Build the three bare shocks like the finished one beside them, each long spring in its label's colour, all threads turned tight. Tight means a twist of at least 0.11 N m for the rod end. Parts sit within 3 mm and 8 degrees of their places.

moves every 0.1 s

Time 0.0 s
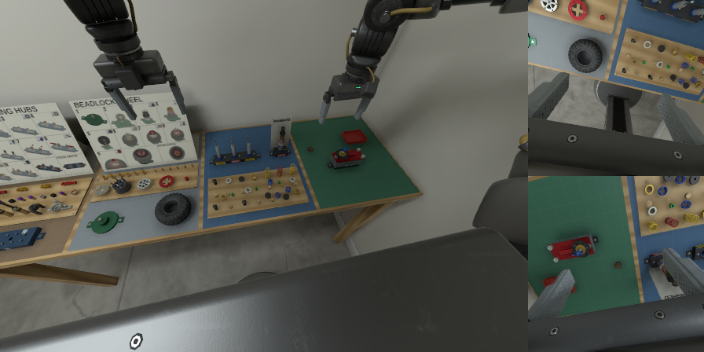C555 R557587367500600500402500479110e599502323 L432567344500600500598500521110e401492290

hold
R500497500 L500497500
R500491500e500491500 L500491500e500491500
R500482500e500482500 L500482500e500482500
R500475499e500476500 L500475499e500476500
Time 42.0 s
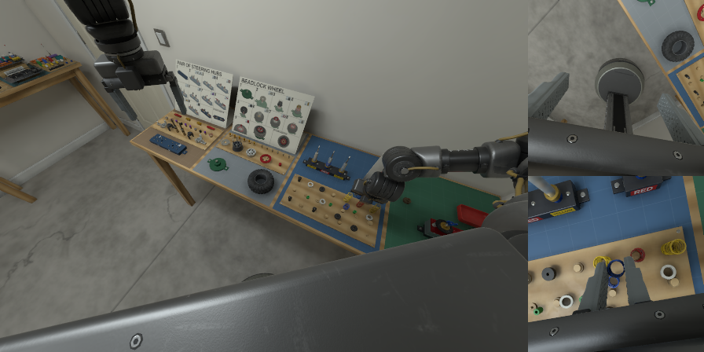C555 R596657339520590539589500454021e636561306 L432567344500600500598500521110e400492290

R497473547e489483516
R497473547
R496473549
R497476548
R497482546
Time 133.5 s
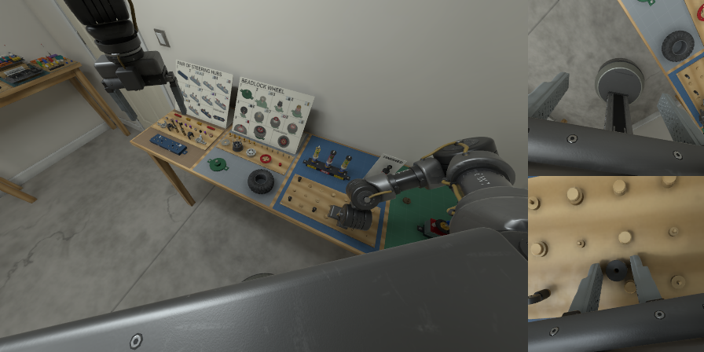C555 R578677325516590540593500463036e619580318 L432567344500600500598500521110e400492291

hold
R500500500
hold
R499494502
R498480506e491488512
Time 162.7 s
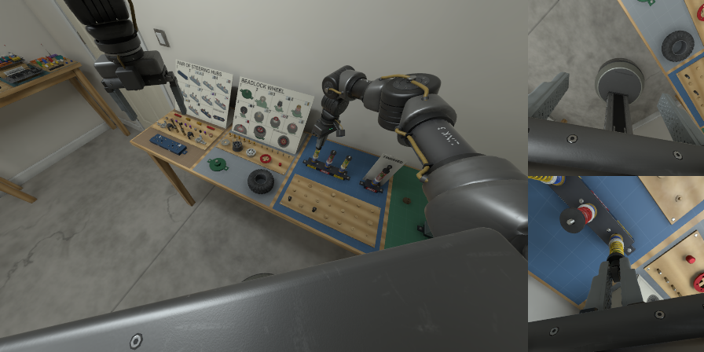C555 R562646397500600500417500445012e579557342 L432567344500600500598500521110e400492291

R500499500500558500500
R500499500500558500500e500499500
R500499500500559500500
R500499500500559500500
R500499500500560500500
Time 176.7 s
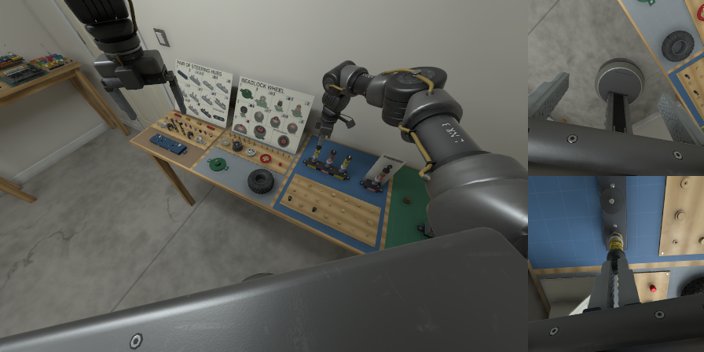C555 R562642397500600500469500405007e579553342 L432567344500600500598500521110e400492290

R500500499500541500500e500499499
R500500499500530500500
R500500499500516500500
hold
hold
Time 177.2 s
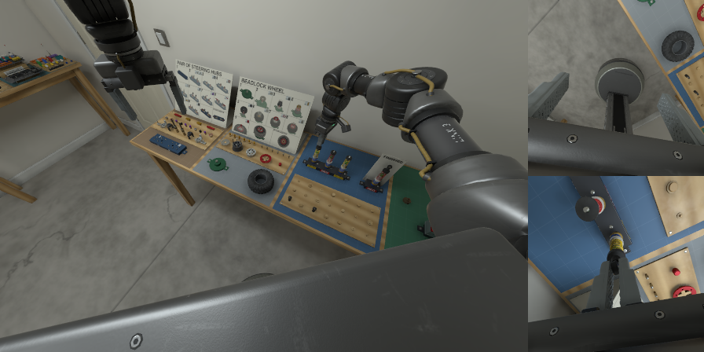C555 R562642397500600500433500426009e580554342 L432567344500600500598500521110e400492291

hold
R500500499500501500515
hold
hold
hold
R500494500500492500500
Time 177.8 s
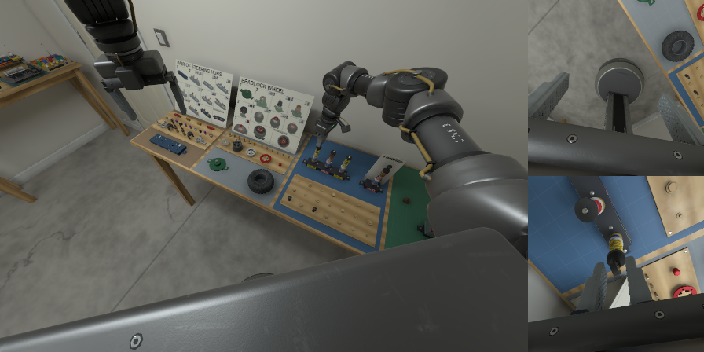C555 R562642397500600500433500426024e580554342 L432567344500600500598500521110e400492291

R499484500500479500500
R496480494500466500500
R489485484500455500500
R484496474500449500500
R481508470500445500500e515488496
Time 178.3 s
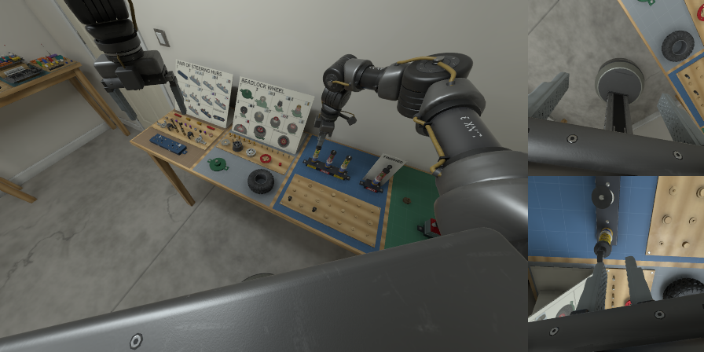C555 R558636391501600500489500401024e586546341 L432567344500600500598500521110e400492291

R481515470499445500500
R480518470499445500500
R479518470500445500500
R479518470500445500500
R480518469499445500500
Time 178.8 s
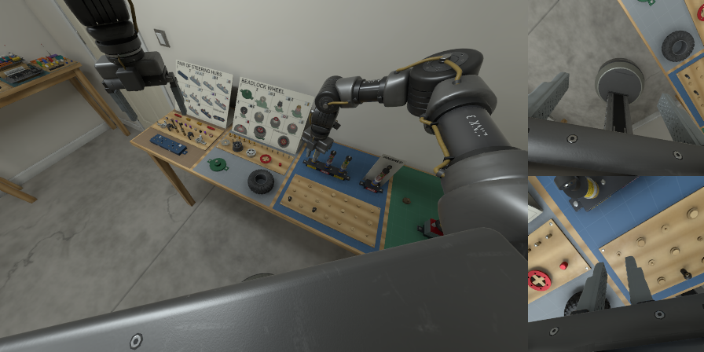C555 R548645376501600501577500436024e588545340 L432568344500600500598500521110e400492291

R480518469499445501500e492500502
R480517470500446501500
R480517470500446500500e492507503
R480518470500445500500e493517502
R480519470500444500500e492518502 Le500500500
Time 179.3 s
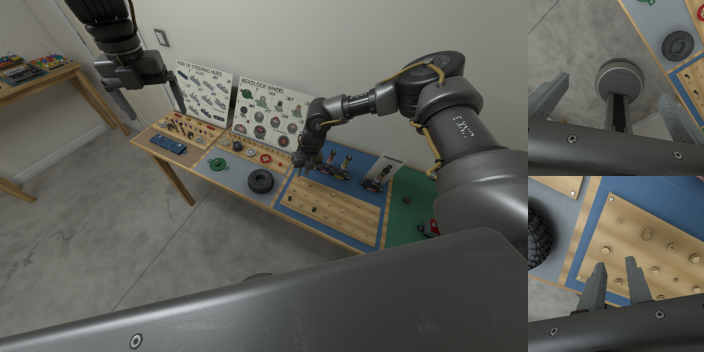C555 R538654360500600500596500529024e583548342 L432567344500600500598500521110e401492291

R480518470500444500500e487514503 Le499500500
R480517470500445500500e488514502
R482517471499457500500e487516502
R484514475499477500500e489516501
R489509484e490509501
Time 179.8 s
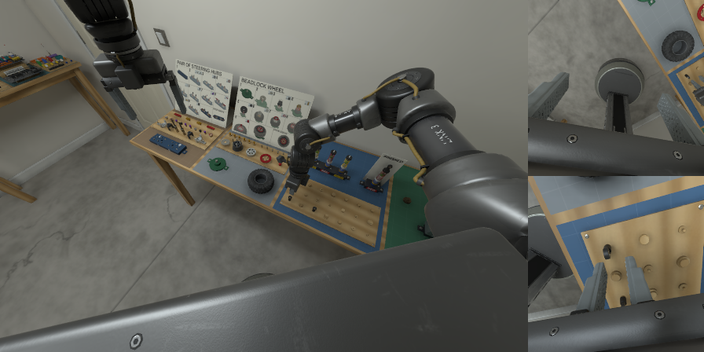C555 R529663345500600500546500589024e577556343 L432567344500600500598500521110e401492291

R495504493
hold
hold
R500500500
hold
hold
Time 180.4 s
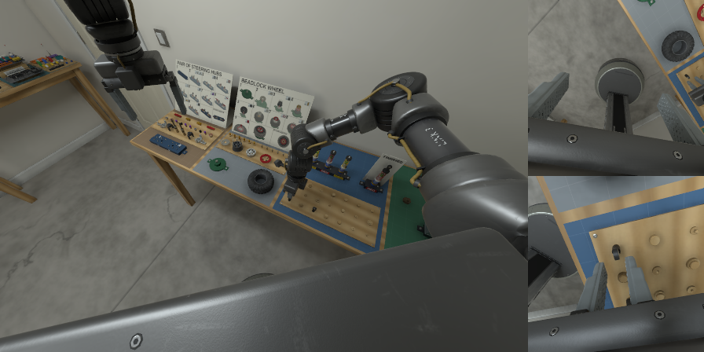C555 R527664343500600500546500589024e575557343 L432567344500600500598500521110e400492291

R500501500
hold
hold
hold
R499512500500499500500
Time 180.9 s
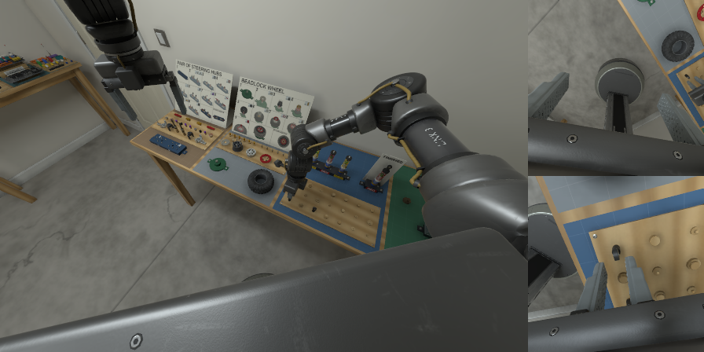C555 R527665343500600500546500589024e575557343 L432567344500600500598500521110e400492291

R498525501
R499529500500499500500
R500522501
R500512500
hold
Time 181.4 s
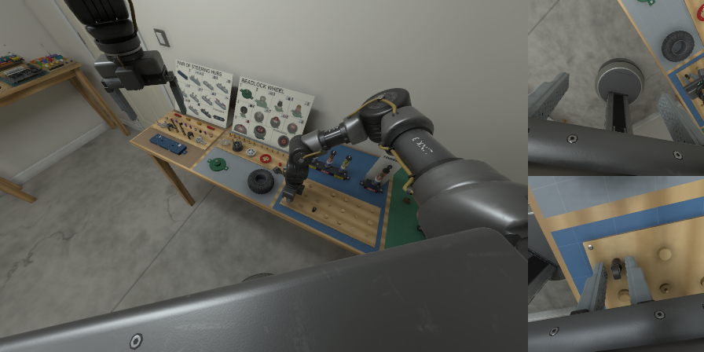C555 R527676343500600500545500589024e573565342 L432567344500600500598500521110e400492290

R500500500
hold
R500500500500500500484
hold
hold
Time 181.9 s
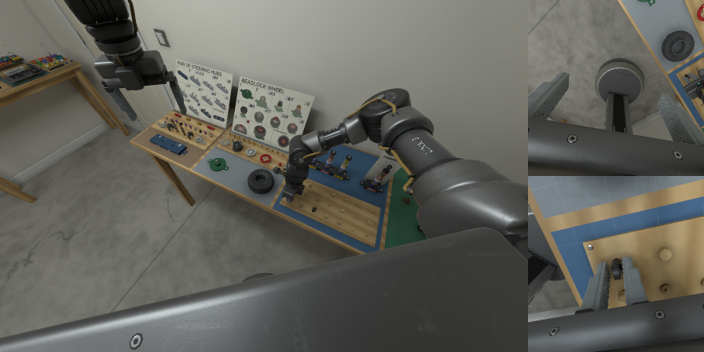C555 R527676343500600500545500589012e573566342 L432567344500600500598500521110e400492291

hold
hold
hold
R501497501500500500495
R505484504
R511470510
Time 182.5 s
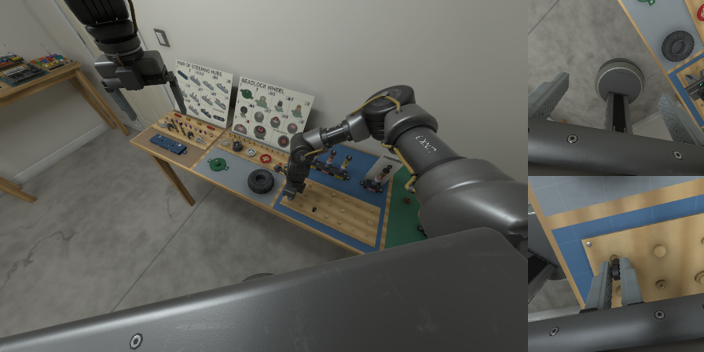C555 R528671345500600500545500589012e574564342 L432567344500600500598500521110e401492291

R522466519
R532470527500501500500
R537472532
R538472534500501500500e532483492
R537472533
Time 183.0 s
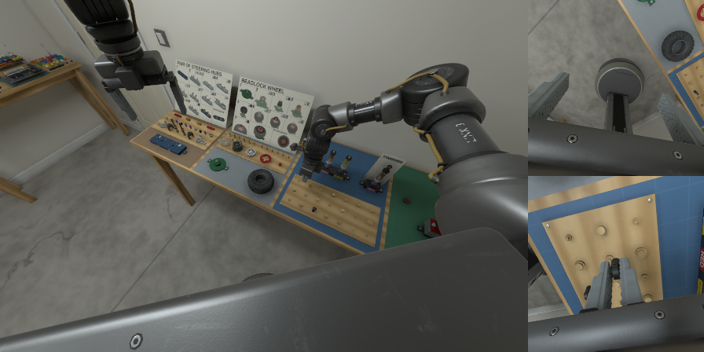C555 R544656359500600500546500589009e589551340 L432567344500600500598500521110e400492291

R537473532500501500500
R537472532
R537472532
R537473533500501499500
R537475533
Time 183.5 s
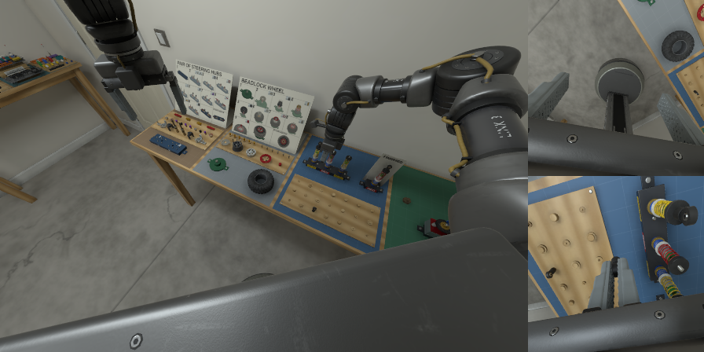C555 R563642377500600500547500588007e598543337 L432567344500600500598500521110e400492291

R536480532
R534487530
R526495523e500505501
R519500516501501500500
R510502508
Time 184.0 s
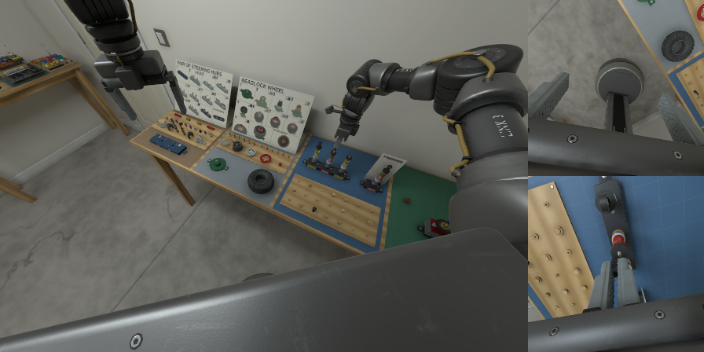C555 R577637389500600500548500588007e599542336 L432567344500600500598500521110e400492291

hold
hold
hold
hold
R500506500
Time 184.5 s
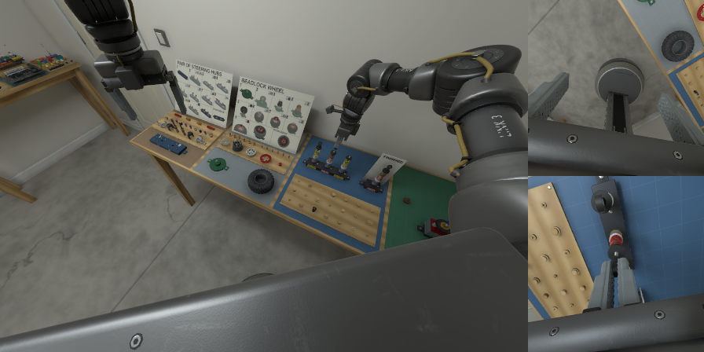C555 R578638389500600500548500588007e598542337 L432567344500600500598500521110e401492291

R500511501
R500513501
R500510500
R499506500
hold
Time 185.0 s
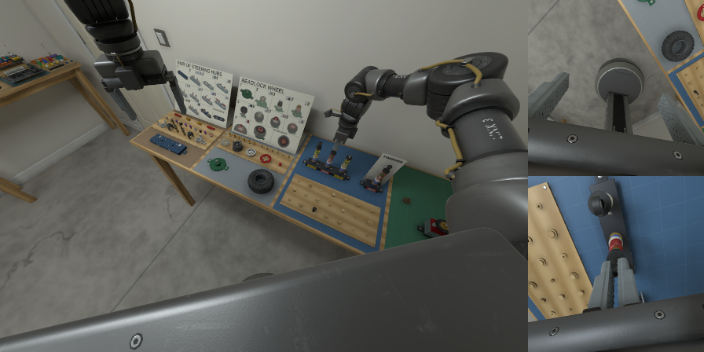C555 R578642390500600500548500588007e597546337 L432567344500600500598500521110e401492291

hold
hold
hold
hold
hold
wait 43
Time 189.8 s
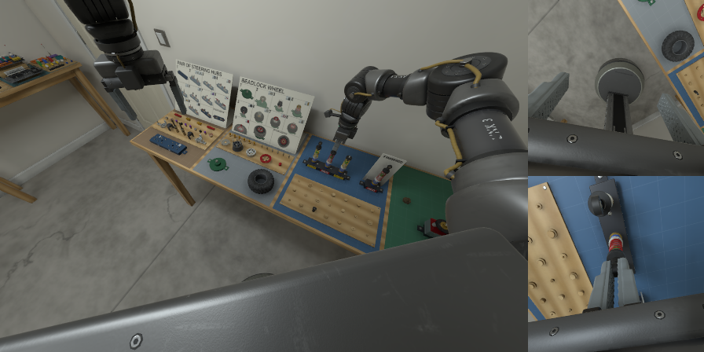C555 R577642390500600500548500588007e597546337 L432567344500600500598500521110e401492291

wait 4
R500502500500503500500
R500502500500521500500
R500502500500541500500
R500502500500553500500
R500502500500555500500
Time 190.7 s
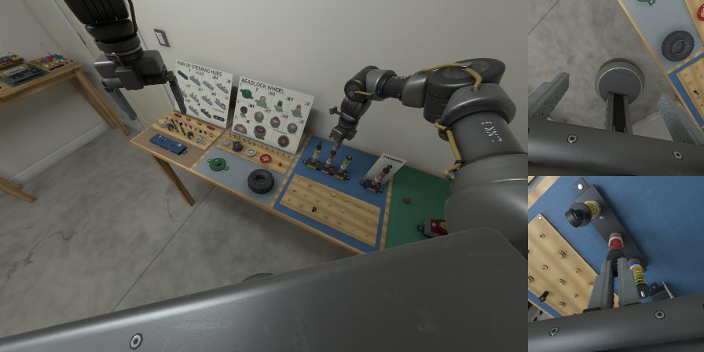C555 R577642390500600500577500564007e598548337 L432567344500600500598500521110e400492291

R500502500500556500500
R500502499500556500500
R500502499500556500500e501504499
R500502499500555500500
R499502499500555500500e499500501
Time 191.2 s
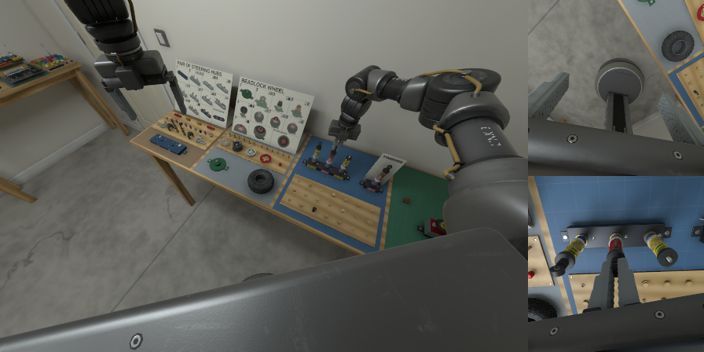C555 R578642390501600500593500463007e599552337 L432567344500600500598500521110e400492291

R499502499500555501500
R499502500500556500500e498500501
R499502500500555500500e498498501
R499501500500555500500
R499501500500555501500e501500500
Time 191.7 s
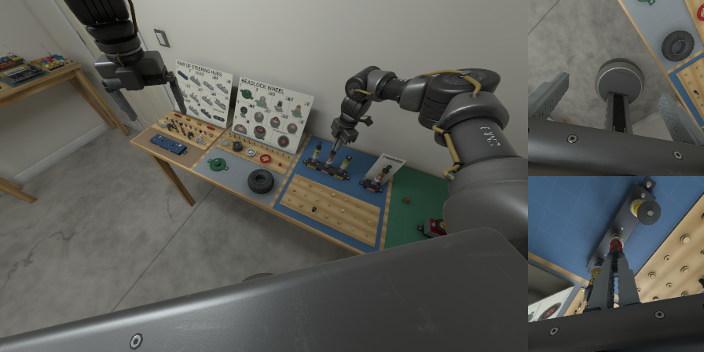C555 R578642390501600500522500402007e599552337 L432567344500600500598500521110e400492291

R499501500500556501500
R499501500500556500500e499500500
R499501500500556500500e499500500
R499501501500555500500e498499501
R499501501500555501500e500498500
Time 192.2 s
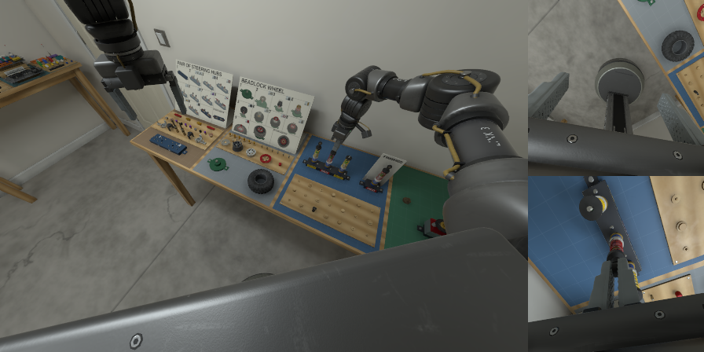C555 R578643389501600500431500428007e598552337 L432567344500600500598500521110e400492291

R499501501500555500500
R499501501500555500500e499501501
R499501501500555500500
R499501501501555500500e502504500
R500501501501555500500
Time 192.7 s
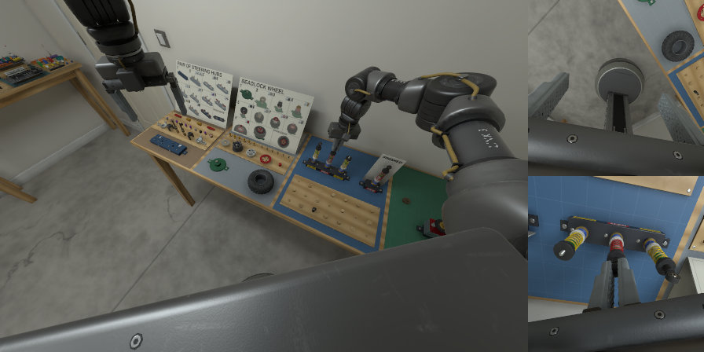C555 R577643389500600500402500517007e598553337 L432568344500600500598500521110e400493291

R500501501500555500500
R500501501500551500500
R500501501500533500500
R500501501501513500500
hold
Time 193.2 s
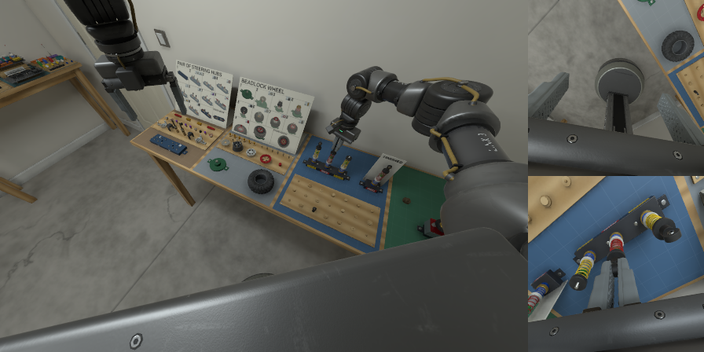C555 R577643389500600499435500576007e599556336 L432567344500600500598500521110e400492291

R500501501500500500500
hold
hold
R500501501500500500517
hold
hold
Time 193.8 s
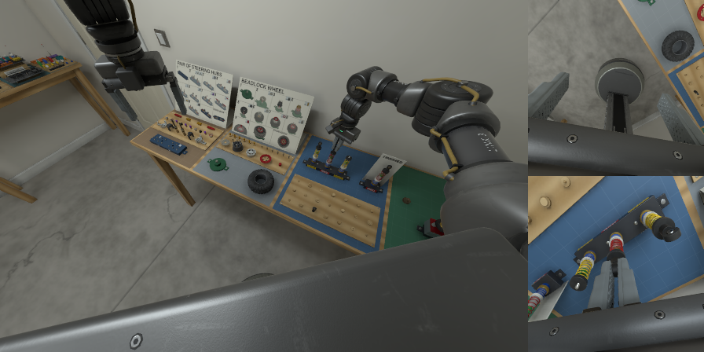C555 R577643389500600500436500576009e599556336 L432567344500600500598500521110e400492291

R500501501500499500500
R500500500
hold
R500499499500496500500
R500499500500477500500
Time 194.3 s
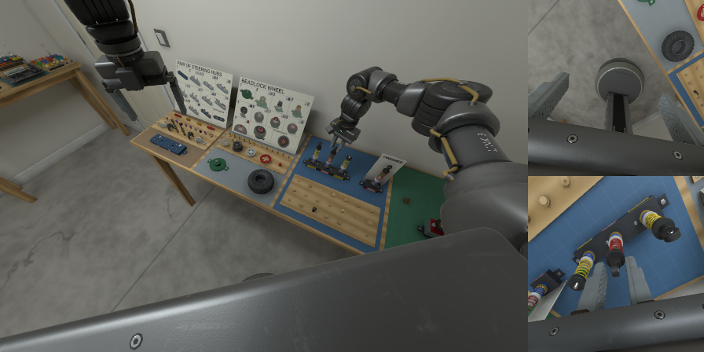C555 R577643389500600500434500575024e599556336 L432567344500600500598500521110e400492291

R500500500500457500500e499490501
R500500500500446500500
R500500500500443500500
R499499500500442500500
R500499499500442500500
